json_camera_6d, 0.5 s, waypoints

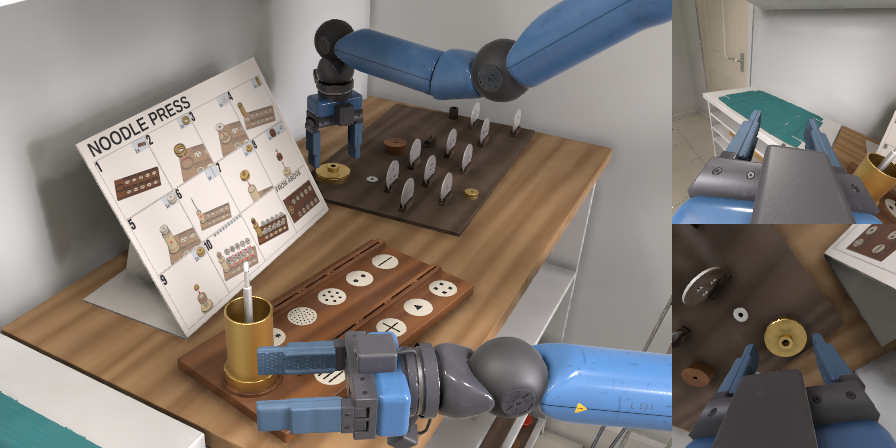R -3 -133 1452, -1 87 50, -87 24 -44, 78. L -61 150 694, -100 3 -8, -8 -50 86, 63. Base. Camera 670, 1 -86 -50
{"right": {"position": [-0.003, -0.133, 1.452], "rotation": [0.501, 0.438, -0.747, -0.866, 0.243, -0.438], "gripper": 0.078}, "left": {"position": [-0.061, 0.150, 0.694], "rotation": [0.018, -0.865, -0.501, -0.082, -0.501, 0.862], "gripper": 0.063}, "base": [0.000, 0.000, 0.000]}

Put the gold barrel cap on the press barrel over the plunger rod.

{"right": {"position": [-0.005, -0.109, 1.465], "rotation": [0.499, 0.441, -0.746, -0.866, 0.242, -0.437], "gripper": 0.078}, "left": {"position": [-0.061, 0.150, 0.694], "rotation": [0.018, -0.865, -0.501, -0.082, -0.501, 0.862], "gripper": 0.063}, "base": [0.000, 0.000, 0.000]}
